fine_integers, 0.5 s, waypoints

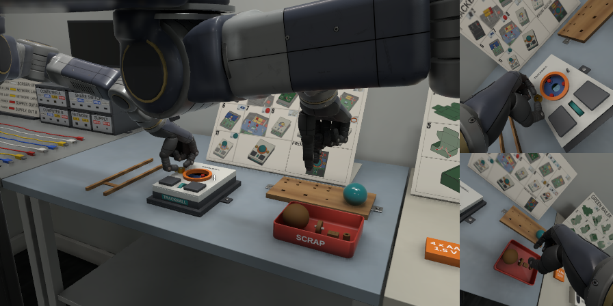R 370 -294 154, 0 0 -100, 100 0 0, 12, tips 15 28 124, 15 66 126, 6 44 74, -10 40 66, -21 39 59. L 426 46 49, -1 -1 -100, -97 23 0, 8, tips 17 -30 106, 18 -63 108, 6 -43 74, -10 -40 66, -21 -39 60. Base. Camera -270 -466 382, 83 45 -32, 48 -88 0
36990,-29354,15355,-22219,-22156,-29,1240,1508,2760,12400,1479,6628,12581,622,4371,7400,-989,4030,6587,-2101,3944,5932,42562,4587,4929,19437,-24558,57,816,1726,-3012,10627,1767,-6328,10778,639,-4329,7400,-981,-3978,6582,-2108,-3890,5971,0,0,0

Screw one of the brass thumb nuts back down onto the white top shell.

37009,-29433,15330,-22213,-22154,-33,1223,1516,2715,12403,1463,6596,12573,575,4336,7353,-994,4022,6566,-2073,3942,5929,42460,4446,4706,23545,-20736,23,232,1768,-3416,10463,1803,-5745,10570,640,-4329,7100,-981,-3978,6282,-2108,-3890,5671,-21,0,1
